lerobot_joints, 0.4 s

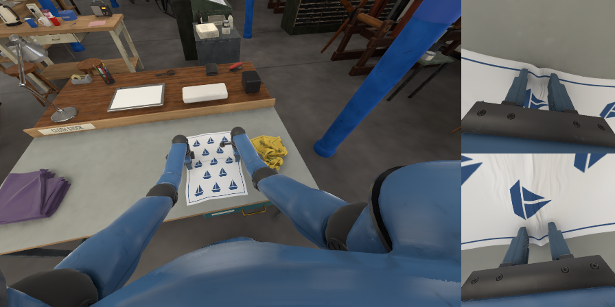R joints -6 35 48 0 -84 96, 625 -159 834, 0 0 -100, 100 -1 0, 35. L joints -8 36 46 0 -83 -82, 628 139 834, 0 0 -100, 100 0 0, 36. Torso joints 741. Base. Head -11 55. Camera 99 -14 1656, 56 -11 -82, -20 -98 0
{"right_j1.pos": -6.0, "right_j2.pos": 35.1, "right_j3.pos": 48.4, "right_j4.pos": -0.2, "right_j5.pos": -83.7, "right_j6.pos": 96.3, "right_grip.pos": 37, "left_j1.pos": -8.1, "left_j2.pos": 36.3, "left_j3.pos": 46.2, "left_j4.pos": -0.1, "left_j5.pos": -82.5, "left_j6.pos": -82.1, "left_grip.pos": 38, "t1.pos": 740.5, "forward.pos": 0.0, "left.pos": 0.0, "turn_left.pos": 0.0, "pan.pos": -11.3, "tilt.pos": 55.1}

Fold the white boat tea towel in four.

{"right_j1.pos": -6.0, "right_j2.pos": 35.0, "right_j3.pos": 48.0, "right_j4.pos": -0.2, "right_j5.pos": -83.1, "right_j6.pos": 96.4, "right_grip.pos": 25, "left_j1.pos": -8.0, "left_j2.pos": 36.5, "left_j3.pos": 45.2, "left_j4.pos": -0.1, "left_j5.pos": -81.7, "left_j6.pos": -82.1, "left_grip.pos": 26, "t1.pos": 740.1, "forward.pos": 0.0, "left.pos": 0.1, "turn_left.pos": 0.0, "pan.pos": -11.3, "tilt.pos": 55.1}
